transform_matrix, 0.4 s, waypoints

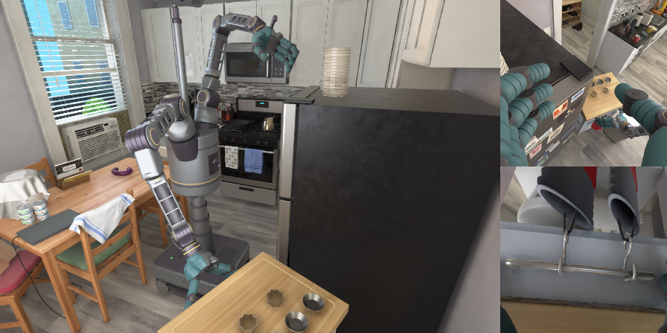R 562 -730 770, 65 -26 -71, 30 95 -8, 202, tips 0 -150 208, 37 147 215, 0 147 215, -37 148 215. L 635 -183 1742, 56 -69 -46, -71 -68 16, 107, tips 0 69 232, 37 -67 234, 0 -67 235, -37 -66 235. Camera 1008 -1463 1769, -34 85 -39, 93 37 -1
right matrix: -0.702 0.296 0.648 0.562 0.158 0.952 -0.263 -0.730 -0.695 -0.083 -0.714 0.770; gripper: 0.202; thumb: 0.000 -0.150 0.208; index: 0.037 0.147 0.215; middle: 0.000 0.147 0.215; ring: -0.037 0.148 0.215
left matrix: 0.428 -0.713 0.555 0.635 -0.241 -0.682 -0.690 -0.183 0.871 0.162 -0.464 1.742; gripper: 0.107; thumb: 0.000 0.069 0.232; index: 0.037 -0.067 0.234; middle: 0.000 -0.067 0.235; ring: -0.037 -0.066 0.235

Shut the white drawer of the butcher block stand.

right matrix: -0.710 0.280 0.646 0.572 0.149 0.956 -0.251 -0.733 -0.688 -0.082 -0.721 0.771; thumb: 0.000 -0.144 0.213; index: 0.037 0.148 0.214; middle: 0.000 0.148 0.215; ring: -0.037 0.145 0.216
left matrix: 0.429 -0.713 0.555 0.636 -0.241 -0.682 -0.690 -0.183 0.871 0.162 -0.464 1.742; gripper: 0.108; ring: -0.037 -0.067 0.235
